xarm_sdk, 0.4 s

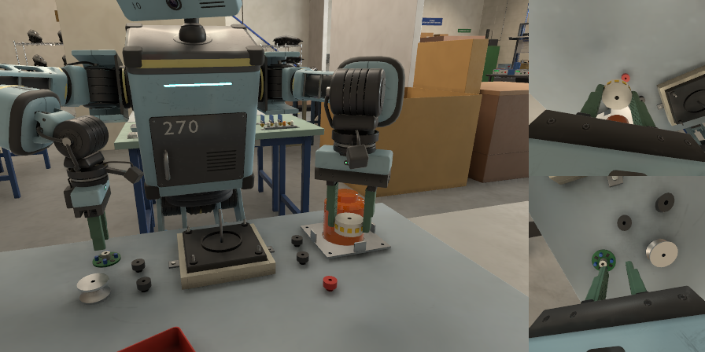R 390 -239 68, 0 1 -100, 100 -1 0, 32. L 613 184 148, 1 0 -100, -65 -76 0, 45. Base. Camera 1086 -94 404, -91 26 -31, 27 96 -1
right.set_servo_cartesian([389.9, -239.1, 67.7, 180.0, -0.4, 89.4])
right.set_gripper_position(245)
left.set_servo_cartesian([612.8, 184.2, 147.5, -179.8, -0.3, -40.3])
left.set_gripper_position(352)
base.move(0.0, 0.0, 0.0)

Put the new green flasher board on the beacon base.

right.set_servo_cartesian([391.5, -238.6, 67.1, 180.1, -0.3, 89.4])
left.set_servo_cartesian([614.5, 185.0, 146.3, -179.9, -0.2, -40.3])
left.set_gripper_position(275)
base.move(-38.3, -1.4, 0.0)
